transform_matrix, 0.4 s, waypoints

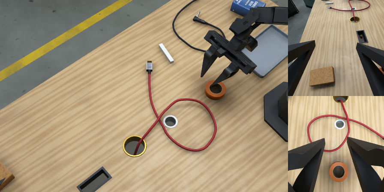R 250 -252 948, -2 62 -79, 99 10 5, 35. L 332 325 988, 14 -87 -48, -98 -3 -22, 66. Camera -108 248 1798, 42 -32 -85, -59 -80 2
right matrix: -0.108 0.994 -0.017 0.250 0.780 0.095 0.619 -0.252 0.617 0.054 -0.785 0.948; gripper: 0.035
left matrix: -0.171 -0.976 0.137 0.332 -0.498 -0.034 -0.866 0.325 0.850 -0.216 -0.480 0.988; gripper: 0.066

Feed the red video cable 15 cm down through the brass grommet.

done
